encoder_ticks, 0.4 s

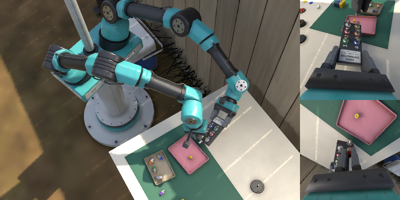R joints -19 56 71 -27 52 -85, 787 -58 126, 18 3 -98, -87 -46 -18, 10. L joints -1 64 53 48 62 56, 808 71 82, 13 -87 -47, -96 1 -29, 60. Camera 1122 -541 1585, -37 29 -88, 74 67 -10
1836,2684,2851,1745,2640,1085,10,2033,2773,2653,2591,2757,2686,60

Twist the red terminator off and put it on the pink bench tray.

1889,2697,2857,1780,2703,795,0,2034,2773,2652,2594,2759,2685,50
